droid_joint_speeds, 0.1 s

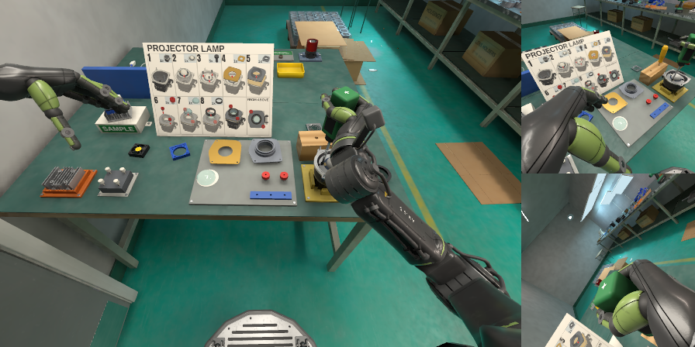R joints 29 30 -39 129 -31 -77 147, 542 -164 275, 91 42 1, 42 -91 -1, 10, tips 15 30 123, 21 58 124, 5 51 124, -13 56 121, -27 73 109. L joints 54 71 -26 100 111 -79 17, 440 293 287, -21 -54 -82, -93 36 1, 96, tips 15 12 123, 21 -106 124, 4 -106 125, -13 -107 122, -28 -104 102. Torso joints 398. Base. Head -1 51. Camera 99 0 554, 63 -1 -78, -2 -100 0

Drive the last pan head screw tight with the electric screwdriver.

[-0.03, 0.00, 0.00, -0.02, -0.03, 0.03, 0.02, 1.00, 0.003, 0.008, -0.009, 0.000, 0.000, 0.000, 0.000, 0.000, 0.000, -0.001, -0.011, -0.008, 0.000, 0.000, 0.000, 0.00, 0.00, 0.00, 0.00, 0.00, 0.00, 0.00, 0.00, 0.000, 0.000, 0.000, 0.000, 0.000, 0.000, 0.000, 0.000, 0.000, 0.000, 0.000, 0.000, 0.000, 0.000, 0.000, 0.000, 0.000, 0.000, 0.00, 0.00, 0.00]
